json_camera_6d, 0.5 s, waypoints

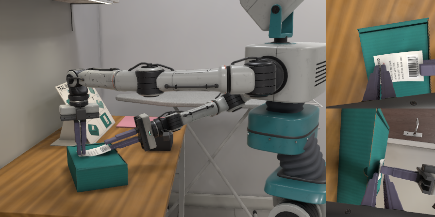R -195 132 1373, -91 31 -28, -23 -93 -29, 14. L -289 149 1343, 0 98 21, 94 -7 34, 4. Base. Camera 519, 0 -98 -21
{"right": {"position": [-0.195, 0.132, 1.373], "rotation": [0.348, 0.201, -0.916, -0.226, -0.930, -0.290], "gripper": 0.014}, "left": {"position": [-0.289, 0.149, 1.343], "rotation": [-0.345, -0.199, 0.917, 0.939, -0.073, 0.337], "gripper": 0.004}, "base": [0.000, 0.000, 0.000]}

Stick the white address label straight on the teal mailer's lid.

{"right": {"position": [-0.183, 0.090, 1.438], "rotation": [0.356, 0.199, -0.913, -0.365, -0.870, -0.331], "gripper": 0.028}, "left": {"position": [-0.264, 0.135, 1.349], "rotation": [-0.346, -0.197, 0.917, 0.938, -0.077, 0.337], "gripper": 0.007}, "base": [0.000, 0.000, 0.000]}
